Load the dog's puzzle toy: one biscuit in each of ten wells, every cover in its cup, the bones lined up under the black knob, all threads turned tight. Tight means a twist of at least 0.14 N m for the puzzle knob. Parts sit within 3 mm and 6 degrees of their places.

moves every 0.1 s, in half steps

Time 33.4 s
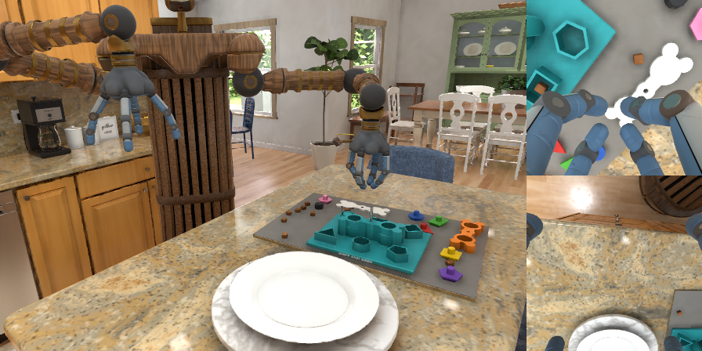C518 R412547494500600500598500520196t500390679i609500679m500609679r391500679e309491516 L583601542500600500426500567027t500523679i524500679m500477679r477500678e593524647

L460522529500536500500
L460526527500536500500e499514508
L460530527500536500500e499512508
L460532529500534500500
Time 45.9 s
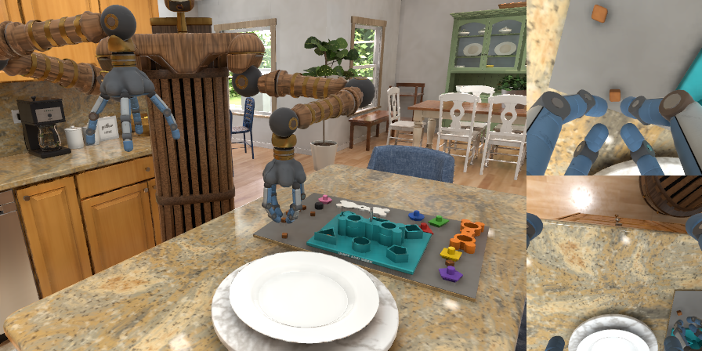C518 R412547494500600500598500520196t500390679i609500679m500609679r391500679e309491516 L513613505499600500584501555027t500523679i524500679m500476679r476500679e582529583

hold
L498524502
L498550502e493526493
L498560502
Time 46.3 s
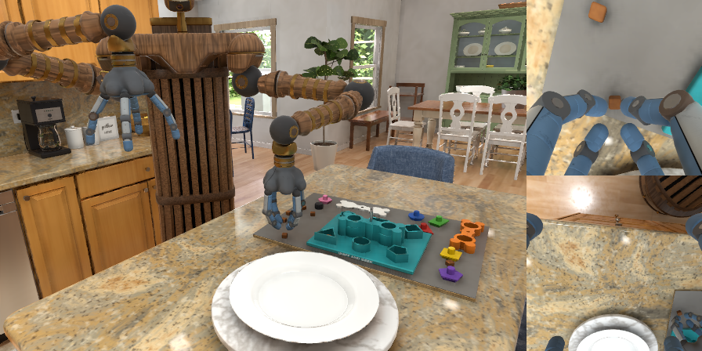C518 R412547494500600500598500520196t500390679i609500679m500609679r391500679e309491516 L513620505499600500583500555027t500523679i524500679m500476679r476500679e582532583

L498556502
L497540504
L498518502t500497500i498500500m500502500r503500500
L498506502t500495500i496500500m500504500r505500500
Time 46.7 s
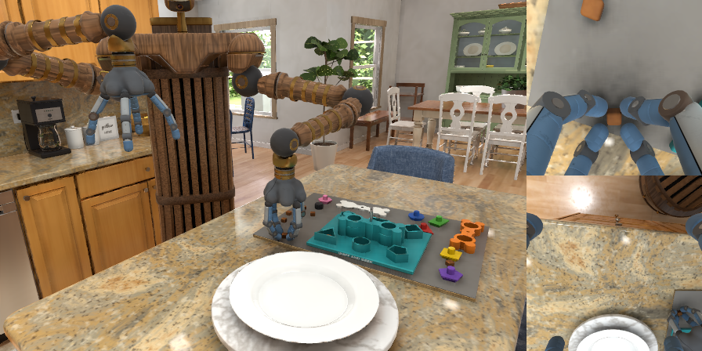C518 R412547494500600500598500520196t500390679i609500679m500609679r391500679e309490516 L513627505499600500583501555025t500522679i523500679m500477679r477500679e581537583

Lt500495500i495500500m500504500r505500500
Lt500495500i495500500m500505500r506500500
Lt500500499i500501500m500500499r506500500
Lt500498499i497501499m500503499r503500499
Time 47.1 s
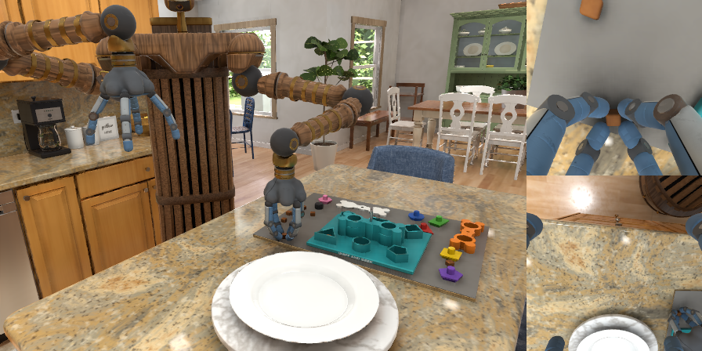C518 R412547494500600500598500520196t500390679i609500679m500609679r391500679e309490516 L513627505500600499583501555022t500520679i521500680m500478679r480500681e581537583

Lt500495497i493500496m500507496r507500495
L497500506t500491496i488500494m500512494r511500493
L499484504t500490495i486500493m500513493r513500493
L506462501
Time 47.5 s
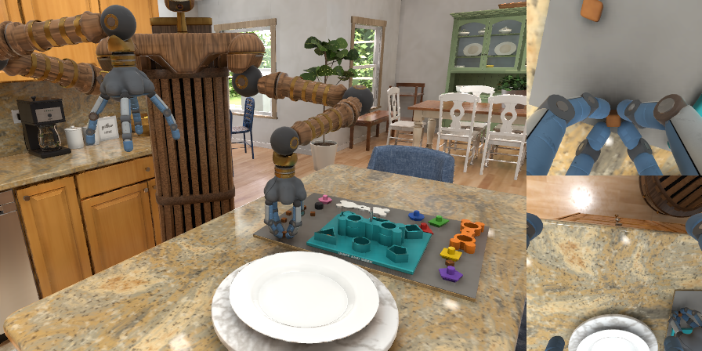C518 R412547494500600500598500520196t500390679i609500679m500609679r391500679e309491516 L514625505499600500583501555019t500518679i520500679m500480679r481500679e581537583

L531448500500508498500
L559444499500518498500m501512494e516458523
L578446496502522500500
L586452495502524500500
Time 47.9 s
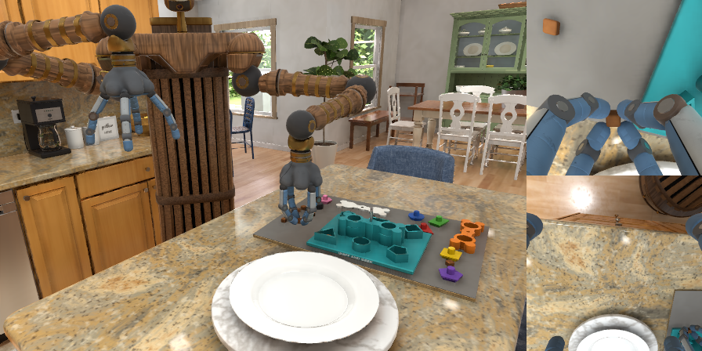C518 R412547494500600500598500520196t500390679i609500679m500609679r391500679e309490516 L525615505500600500589500546019t500518679i520500679m500480679r481500679e585528589

L589460494500526500500
L592464495498528500500e513476531
L592470495500528500500e511478528
L592474495500528498500e507488520
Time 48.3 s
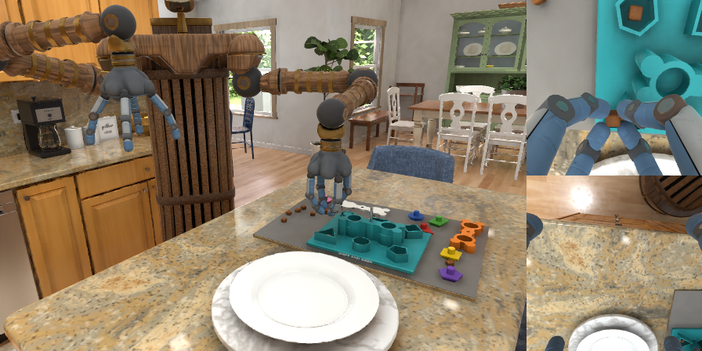C518 R412547494500600500598500520196t500390679i609500679m500609679r391500679e309491516 L548606503499600500597501524019t500518679i520500679m500480679r481500679e589522598

L591482494500526498500e505494515
L584494497500524500500e504502513
L559508499498516500500
L535520500498506498500
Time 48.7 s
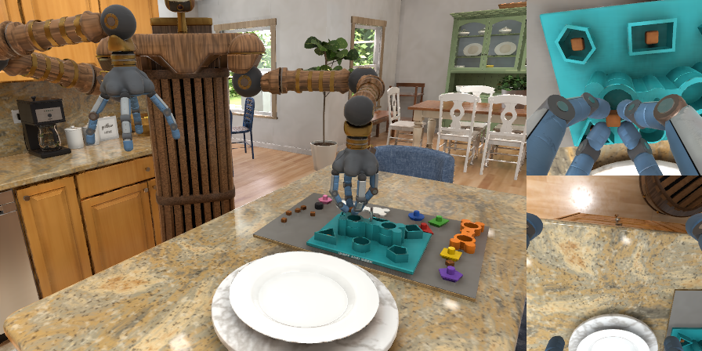C518 R412547494500600500598500520196t500390679i609500679m500609679r391500679e309491516 L565607502499600500600501509019t500518679i520500679m500480679r481500679e590521603

L512526502
L500520500
L496510501
hold
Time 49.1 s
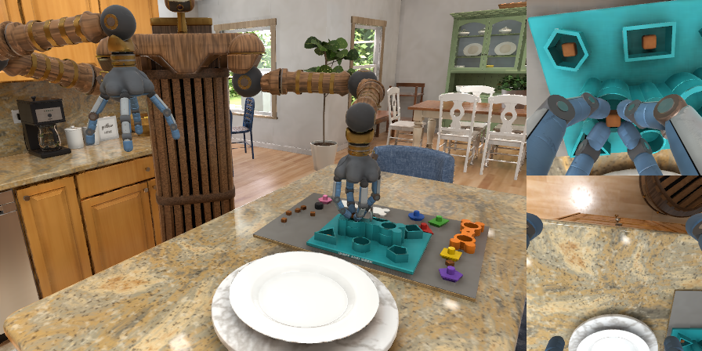C518 R412547494500600500598500520196t500390679i609500679m500609679r391500679e309491516 L566610502500600500600500509019t500518679i520500679m500480679r481500679e590524603

hold
hold
hold
Lt500494497i490500495m501509496r509500496
Lt500498499i497500499m500503499r503500499
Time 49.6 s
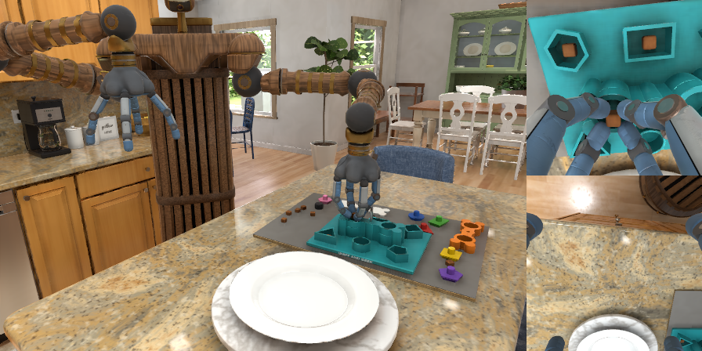C518 R412547494500600500598500520196t500390679i609500679m500609679r391500679e309491516 L566610502500600500600500509019t500518679i520500679m500479679r481500679e590524603

L495498503t500501500i501500500m500499500r499500500
Lt500501500i501500500m500499500
Lt500502499i502500499m500498499r498500499
Lt500502499i502500499m500498499r498500499
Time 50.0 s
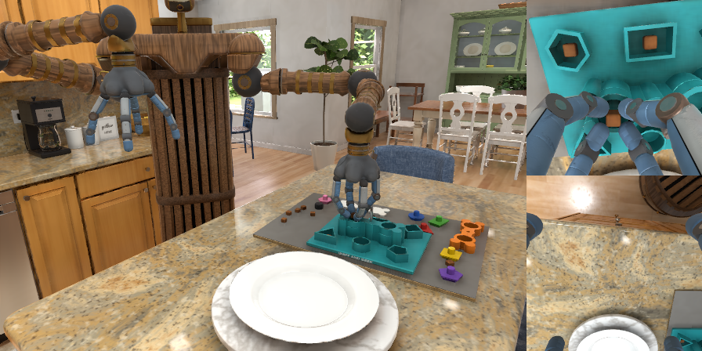C518 R412547494500600500598500520196t500390679i609500679m500609679r391500679e309491516 L565610502500600500600500509023t500521679i522500679m500477679r479500679e590524603

Lt500503500i503500500m500497500r497500500
Li502500500m500498500
L498494502m500500501
L495476505t500501500m500501500
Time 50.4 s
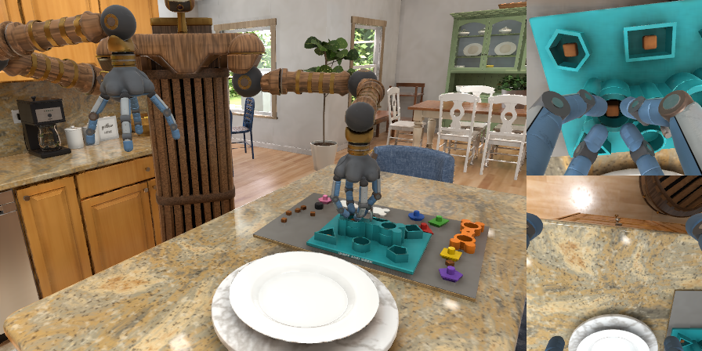C518 R412547494500600500598500520196t500390679i609500679m500609679r391500679e309491516 L565609502500600500600500509028t500523679i524500679m500475679r477500679e590524603

L485458514t500498500i497500500m500502500r502500500
L458460539t500498499i497500499m500503498r504500498e504480513
L431472567t500495497i493500496m500507496r508500496e507482530
L420486579t500499500i499500500m500501500r502500500e508496534
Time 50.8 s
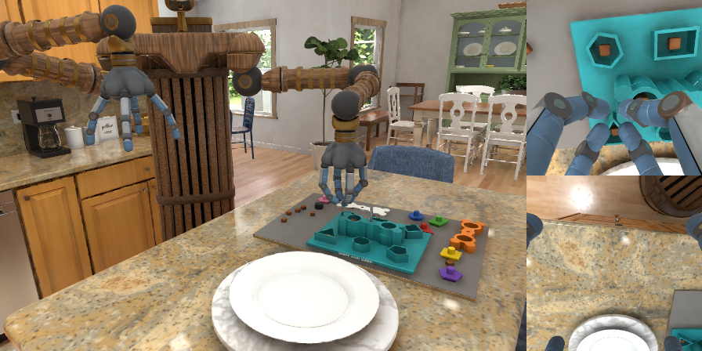C518 R412547494500600500598500520196t500390679i609500679m500609679r391500679e309490516 L556602512500600500600500509020t500520677i519500677m500480676r482500677e592519609

L418498581502498500500t500498499i496500499m500504499r504500499e507506530
L418506581t500496498i493500497m500506497r506500497e507512526
L418512581502498502500t500501501i502500501m500499501r497500501e504512523
L418516581t500503502e503514517
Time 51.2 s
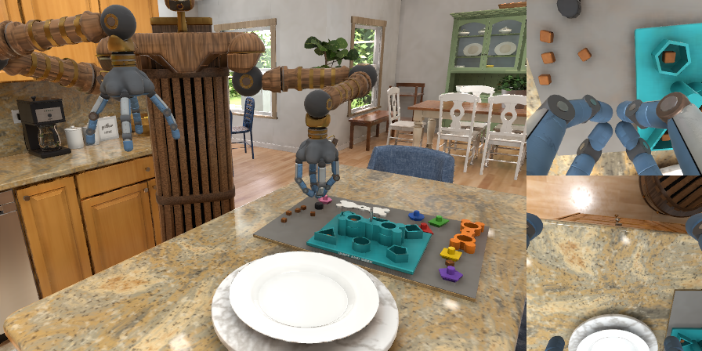C518 R412547494500600500598500520196t500390679i609500679m500609679r391500679e309490516 L538604529500600500599500511017t500519677i517500676m500482676r483500677e593519617

L418520581e500520510
Re516504491 L420524579e501524506
Re514502490 L425528574502498500500m500499501e500528502
L443530557e500530498
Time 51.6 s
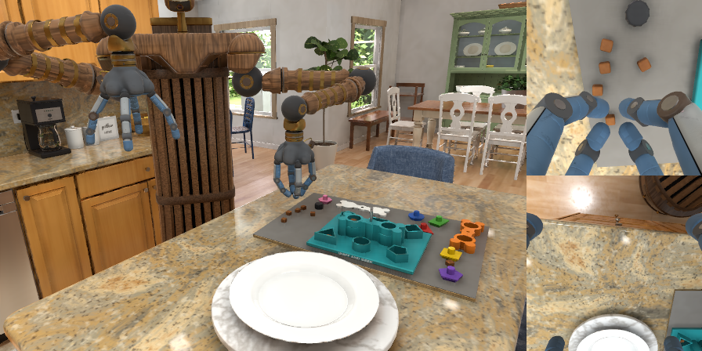C518 R412547494500600500598500520196t500390679i609500679m500609679r391500679e309491516 L522609545501600500599499512023t500521679i521500678m500479679r479500678e594522620

L461530536e499528494
L481518517e501516496
L493504507
hold
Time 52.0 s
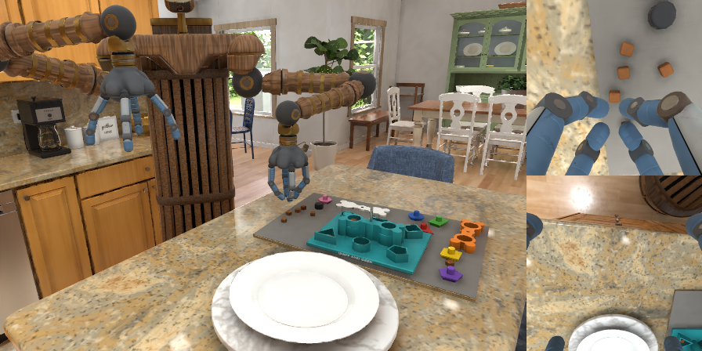C518 R412547494500600500598500520196t500390679i609500679m500609679r391500679e309491516 L519613549500600500599500512023t500521679i521500678m500479679r479500678e593526619

hold
L498526502
L498552502500502500500
L498562502
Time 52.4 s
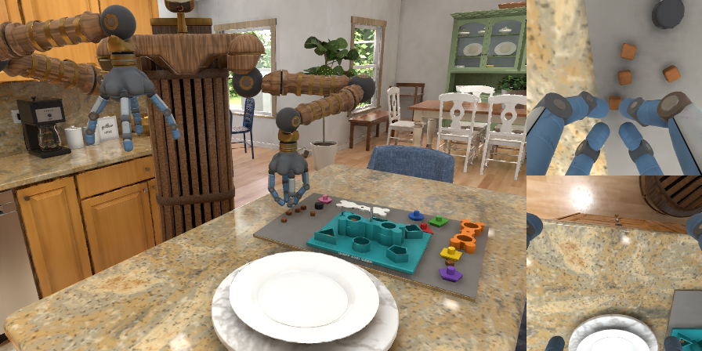C518 R412547494500600500598500520196t500390679i609500679m500609679r391500679e309491516 L519620549500600501599500511023t500521679i521500678m500479679r479500678e593529619

L498556502
L496536501
L496516501t500498500i498500500m500503500r502500500
L498506502t500495500i496500500m500505500r504500500
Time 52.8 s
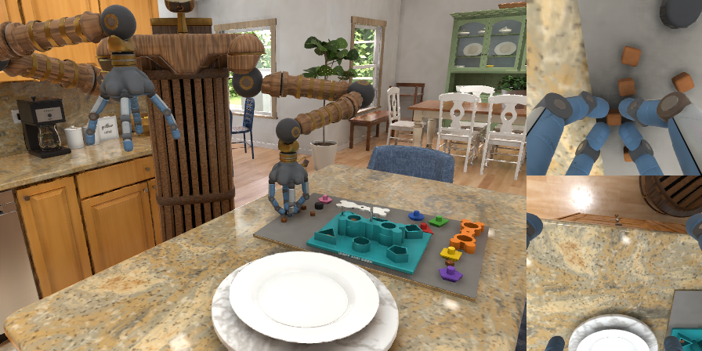C518 R412547494500600500598500520196t500390679i609500679m500609679r391500679e309491516 L519627549500600501599500511022t500521679i521500679m500479679r479500679e593535618

L498504502t500498500m500503500
Lt500498498i497500498m500504497r503500498
Lt500496497i493500496m500509495r507500496
Lt500492495i489500493m500513492r511500493
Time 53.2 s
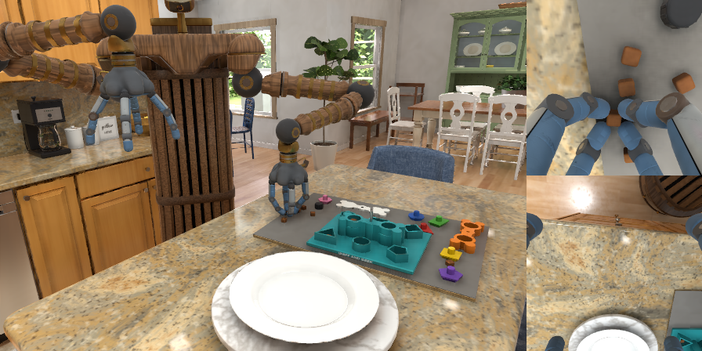C518 R412547494500600500598500520196t500390679i609500679m500609679r391500679e309491516 L519627548500600501599500511020t500520678i520500678m500480679r481500678e593535618

Lt500493496m500512493r510500494
L498496502i490500495m500511494
L498478500
L503458494
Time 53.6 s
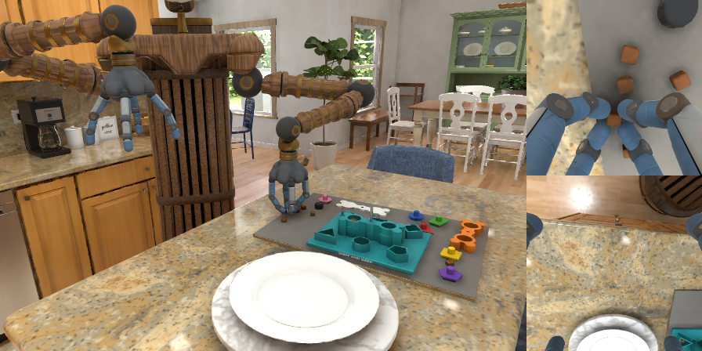C518 R412547494500600500598500520196t500390679i609500679m500609679r391500679e309491516 L519624548500600501599500511019t500519678i520500678m500481678r481500677e593534618

L520444469500498500500
L537440444500496500500e501456482
L548448425500496500500
L554462416500494500500
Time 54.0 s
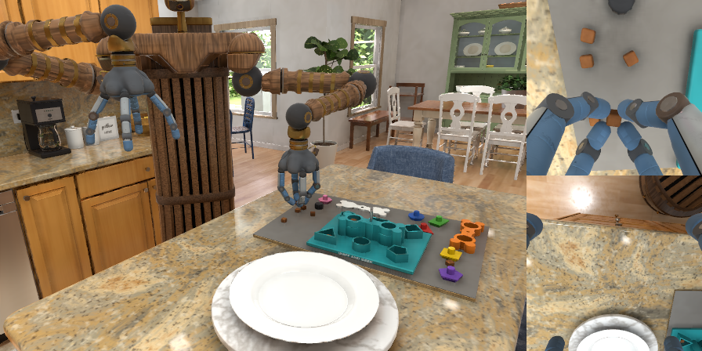C518 R412547494500600500598500520196t500390679i609500679m500609679r391500679e309491515 L527614537500600501599500513019t500519678i520500678m501481678r481500677e593525615

L557472413500494500500
L557476413498494500500e491492458
L557480413498494500500e490492453
L557484413498494498500e487498447
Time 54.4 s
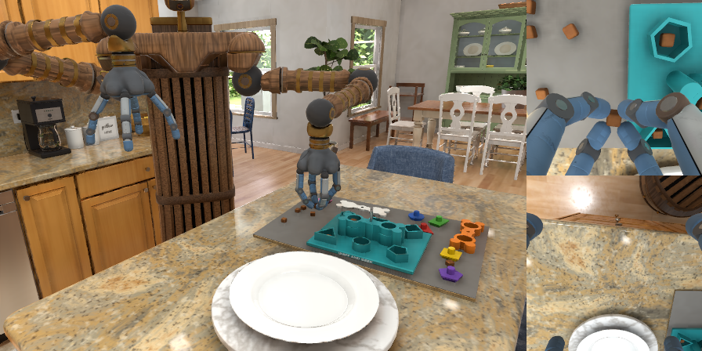C518 R412547494500600500598500520196t500390679i609500679m500609679r391500679e309490515 L541608515499600501598501518019t500519678i520500678m501481678r481500677e591523607

L557490413498494498500e484506442
L559492411498492498500i489498495m499511495r509501496e481504438
L559498411498492498500e479508437
L559504411496494497500e475512434
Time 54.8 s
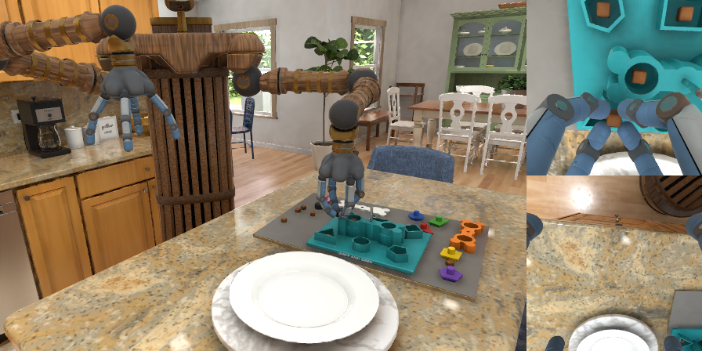C518 R412547494500600500598500520196t500390679i609500679m500609679r391500679e309491516 L555607495499600501597501523019t500519678i519500678m500481679r481500678e588522595

L556512415496494497500e472522432
L551522422498494498500e468522429
L537532444
L520538467
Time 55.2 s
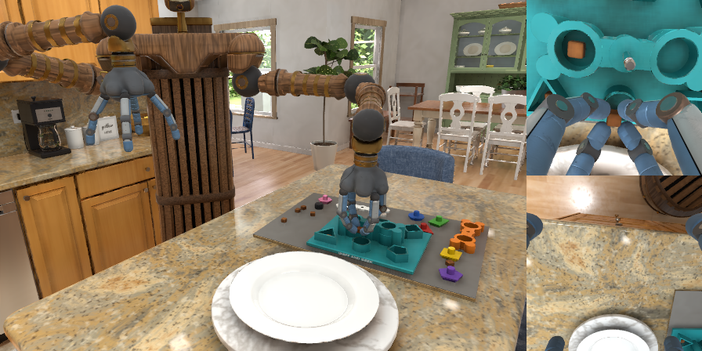C518 R412547494500600500598500520196t500390679i609500679m500609679r391500679e309491516 L565613480499600502596501526019t500519678i519500678m500481679r481500678e583526583

L506534489
L500524502
L497510504
hold
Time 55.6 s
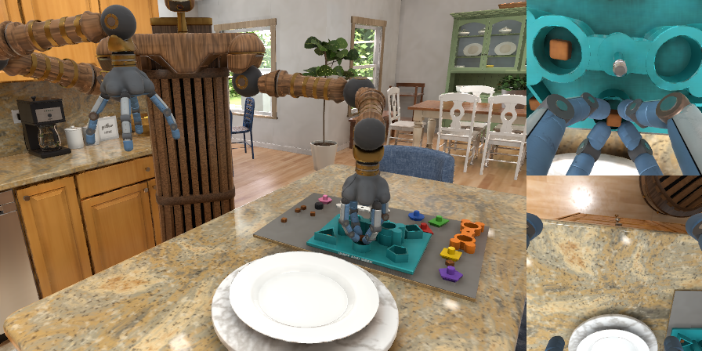C518 R412547494500600500598500520196t500390679i609500679m500609679r391500679e309491516 L566617479500600501596500526019t500519678i519500678m500481679r481500678e582529582

L496500501
hold
hold
hold
L495496503
